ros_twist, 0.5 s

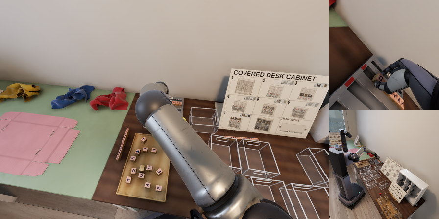R 665 -207 38, 3 -2 -100, 87 -49 3, 9, tips 13 24 104, 13 53 105, 6 38 53, -8 36 47. Base. Head -20 49. Camera 125 -28 611, 62 -22 -76, -34 -94 0

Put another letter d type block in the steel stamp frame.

twist: {linear: {x: -0.001, y: -0.001, z: -0.007}, angular: {x: 0.00, y: 0.00, z: 0.00}}
gripper: {position: 0.000}
thumb: {thumb_x: 0.000, thumb_y: 0.000, thumb_z: 0.000}
index: {index_x: -0.001, index_y: 0.003, index_z: 0.002}
middle: {middle_x: 0.000, middle_y: 0.000, middle_z: 0.000}
ring: {ring_x: 0.000, ring_y: 0.000, ring_z: 0.000}
cmd_vel: {linear: {x: 0.000, y: 0.000}, angular: {z: 0.000}}
head: {pan: 0.00, tilt: 0.00}
